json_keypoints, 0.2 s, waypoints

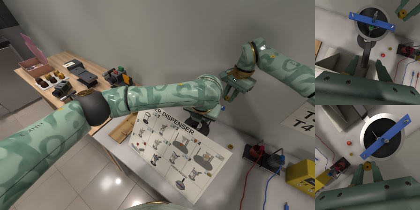R 525 -325 1135, 0 0 -100, 86 51 0, 23. L 421 -172 1131, 34 -24 -91, -52 -85 3, 50. Base. Head 0 47. Camera 104 -1 1538, 68 0 -73, -1 -100 0
{"right": {"points": [524.9, -325.2, 1255.4, 506.0, -336.0, 1135.4, 543.3, -314.0, 1135.4]}, "left": {"points": [379.9, -143.1, 1239.9, 402.8, -201.4, 1131.8, 439.1, -141.9, 1129.9]}, "base": [0.0, 0.0, 0.000], "head": [-0.005, 0.821]}

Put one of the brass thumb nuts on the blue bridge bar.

{"right": {"points": [518.9, -323.9, 1246.3, 502.4, -333.3, 1126.4, 535.0, -314.1, 1126.3]}, "left": {"points": [377.4, -139.4, 1228.9, 400.3, -197.6, 1120.8, 436.6, -138.1, 1118.9]}}
